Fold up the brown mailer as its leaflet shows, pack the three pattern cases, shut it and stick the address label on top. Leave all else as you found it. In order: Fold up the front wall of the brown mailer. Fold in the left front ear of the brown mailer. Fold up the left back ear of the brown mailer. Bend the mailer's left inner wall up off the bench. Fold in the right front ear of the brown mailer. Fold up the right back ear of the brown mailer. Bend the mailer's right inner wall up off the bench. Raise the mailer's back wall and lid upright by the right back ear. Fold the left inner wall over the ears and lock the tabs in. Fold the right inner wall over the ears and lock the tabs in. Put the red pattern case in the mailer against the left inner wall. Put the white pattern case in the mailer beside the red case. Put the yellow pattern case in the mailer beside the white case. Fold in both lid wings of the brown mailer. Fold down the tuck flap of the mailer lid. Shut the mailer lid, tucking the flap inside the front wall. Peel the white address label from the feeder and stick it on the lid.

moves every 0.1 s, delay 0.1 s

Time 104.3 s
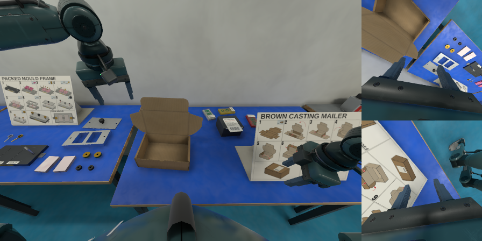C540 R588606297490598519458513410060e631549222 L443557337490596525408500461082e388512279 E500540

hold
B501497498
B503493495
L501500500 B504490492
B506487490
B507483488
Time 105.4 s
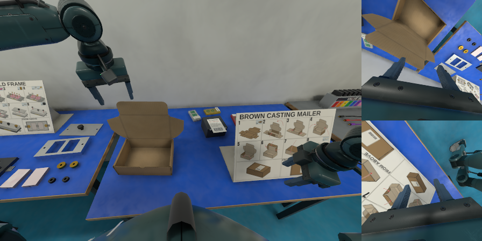C540 R588606297490598519458513410060e630549222 L443557337490596525408500461082e386512278 E500540

B513467476
B514465474
B515463473
B515462472
B515460471
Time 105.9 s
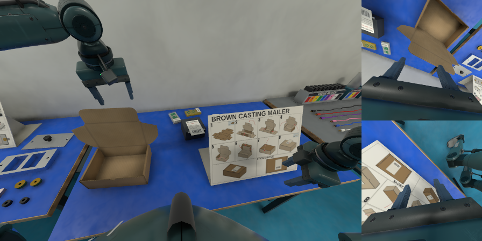C540 R588606297490598519458513410060e629549222 L443557337490596525408500461082e385512277 E500540

B516459470
B516459470
B516459470
B516459470
B516459470
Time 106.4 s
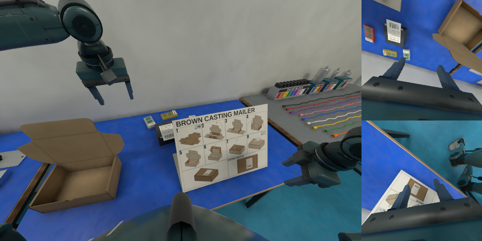C540 R588606297490598519458513410060e629549222 L443557337490596525408500461082e385512277 E500540

B516460471
B516461471
B515462472
B514463473
B514465475
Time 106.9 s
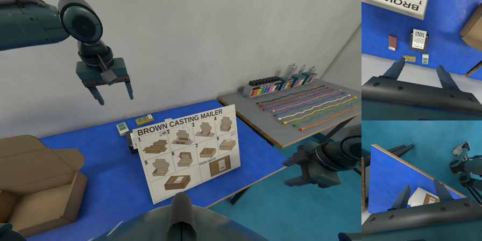C540 R588606297490598519458513410060e629549222 L443557337490596525408500461082e385512277 E500540

B513467476
B512470478
B511472480
B510475482
B509478483
